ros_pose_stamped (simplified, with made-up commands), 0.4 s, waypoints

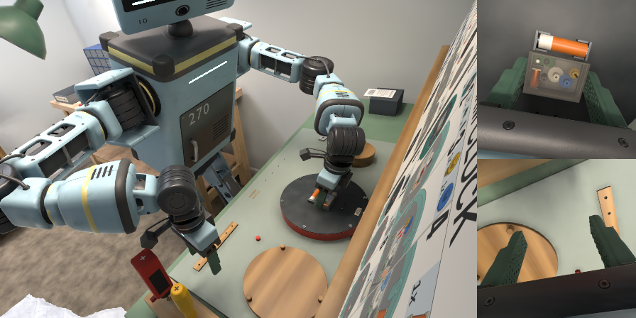R 355 -372 128, -1 0 -100, -99 15 1, 70. L 488 -9 60, -25 0 -97, 3 100 0, 61. Base. Camera 722 -583 651, -56 60 -57, 80 58 -18
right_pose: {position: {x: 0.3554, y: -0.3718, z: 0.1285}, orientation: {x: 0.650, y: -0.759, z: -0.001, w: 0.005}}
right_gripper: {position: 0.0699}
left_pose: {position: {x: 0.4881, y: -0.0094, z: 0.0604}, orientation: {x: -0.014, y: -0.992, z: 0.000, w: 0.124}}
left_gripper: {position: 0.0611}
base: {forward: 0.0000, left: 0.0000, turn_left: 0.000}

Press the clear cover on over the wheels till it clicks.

right_pose: {position: {x: 0.3557, y: -0.3715, z: 0.1288}, orientation: {x: 0.650, y: -0.760, z: -0.001, w: 0.004}}
left_pose: {position: {x: 0.4882, y: -0.0095, z: 0.0614}, orientation: {x: -0.015, y: -0.992, z: 0.000, w: 0.124}}
left_gripper: {position: 0.0721}
